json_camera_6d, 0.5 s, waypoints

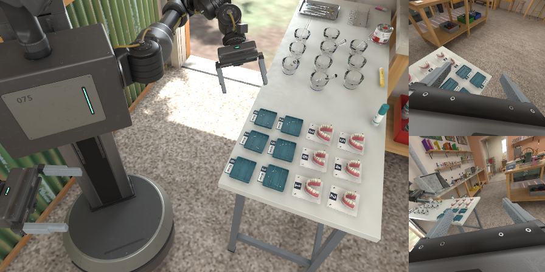R -271 124 622, 100 3 7, 2 79 -61, 110. L 116 -149 907, 19 97 -18, -98 20 5, 110. Camera 863, 0 -65 -76
{"right": {"position": [-0.271, 0.124, 0.622], "rotation": [0.070, -0.612, -0.788, 0.017, 0.790, -0.612], "gripper": 0.110}, "left": {"position": [0.116, -0.149, 0.907], "rotation": [-0.081, -0.164, -0.983, -0.978, 0.202, 0.047], "gripper": 0.110}}

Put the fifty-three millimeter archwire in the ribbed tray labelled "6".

{"right": {"position": [-0.271, 0.124, 0.622], "rotation": [0.070, -0.612, -0.788, 0.017, 0.790, -0.612], "gripper": 0.110}, "left": {"position": [0.141, -0.136, 0.910], "rotation": [0.001, -0.131, -0.991, -0.970, 0.242, -0.033], "gripper": 0.101}}
